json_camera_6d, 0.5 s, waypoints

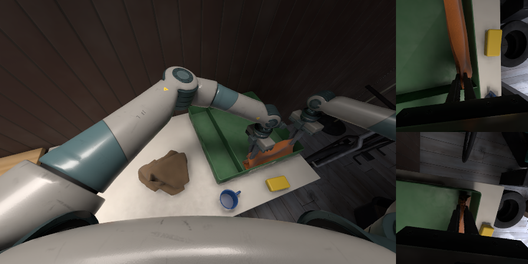R 507 51 721, 5 68 73, 33 68 -66, 11. L 272 120 675, 5 69 73, 33 68 -66, 10. Base. Head 0 54. Camera 726, 0 -58 -82
{"right": {"position": [0.507, 0.051, 0.721], "rotation": [0.944, -0.271, 0.188, 0.326, 0.680, -0.656], "gripper": 0.011}, "left": {"position": [0.272, 0.120, 0.675], "rotation": [0.944, -0.269, 0.194, 0.328, 0.676, -0.660], "gripper": 0.010}, "base": [0.000, 0.000, 0.000], "head": [-0.001, 0.950]}

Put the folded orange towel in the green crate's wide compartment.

{"right": {"position": [0.492, 0.043, 0.780], "rotation": [0.941, -0.282, 0.187, 0.330, 0.646, -0.689], "gripper": 0.006}, "left": {"position": [0.257, 0.113, 0.734], "rotation": [0.942, -0.273, 0.197, 0.331, 0.646, -0.687], "gripper": 0.005}, "base": [0.000, 0.000, 0.000], "head": [-0.001, 0.950]}
